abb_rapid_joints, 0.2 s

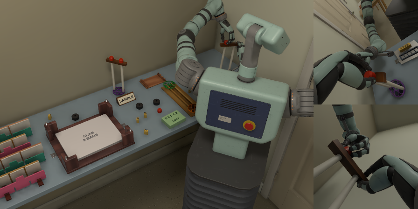R joints 53 2 -48 61 -99 -53 153, 617 121 198, 90 44 0, 0 0 100, 2, tips 13 28 104, 14 48 106, 5 38 53. L joints 83 42 -43 50 153 -127 -34, 580 183 223, 0 -2 -100, 32 95 -1, 15, tips 14 -25 104, 20 -52 104, 5 -54 105. Torso joints 252. Base. Camera -1104 -79 1221, 70 28 -66, 37 -93 0
T_ROB_R: MoveAbsJ [53.3,2.3,-48.0,61.5,-98.7,-52.7,153.3], vmax, fine, tool0;
T_ROB_R: g_MoveTo 1.7;
T_ROB_R: Set_thumb [12.5,28.5,104.1];
T_ROB_R: Set_index [13.5,47.5,105.9];
T_ROB_R: Set_middle [5.5,38.0,52.5];
T_ROB_L: MoveAbsJ [83.4,41.9,-42.7,49.7,152.6,-127.0,-33.9], vmax, fine, tool0;
T_ROB_L: g_MoveTo 15.1;
T_ROB_L: Set_thumb [14.5,-25.4,104.4];
T_ROB_L: Set_index [20.1,-52.5,104.2];
T_ROB_L: Set_middle [5.1,-53.8,105.2];
Set_torso [251.9];
Set_base [0.0,0.0,0.0];

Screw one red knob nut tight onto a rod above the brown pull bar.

T_ROB_R: MoveAbsJ [53.4,2.2,-48.1,61.4,-98.7,-52.7,153.3], vmax, fine, tool0;
T_ROB_R: g_MoveTo 0.0;
T_ROB_R: Set_thumb [16.4,57.5,90.0];
T_ROB_R: Set_index [20.3,12.5,83.8];
T_ROB_R: Set_middle [5.5,38.0,52.4];
T_ROB_L: MoveAbsJ [83.5,41.9,-43.0,49.7,152.0,-126.4,-33.1], vmax, fine, tool0;
T_ROB_L: g_MoveTo 0.9;
T_ROB_L: Set_thumb [13.5,-28.4,103.4];
T_ROB_L: Set_index [20.1,-51.4,104.2];
T_ROB_L: Set_middle [5.1,-51.8,104.2];
Set_base [0.0,-0.1,0.0];
